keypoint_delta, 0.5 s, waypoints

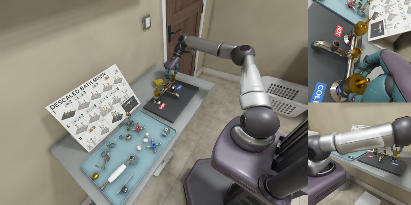R 74 575 816, 0 100 0, -78 0 -62, 34, tips 15 22 124, 24 71 125, 7 71 125, -10 42 56, -22 42 51. Base. Camera 1504, -6 71 71, 100 9 0

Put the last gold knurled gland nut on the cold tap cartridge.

R500499498494500452505500548t503528491i498486497m499486495r500500500l501500500 B500500500
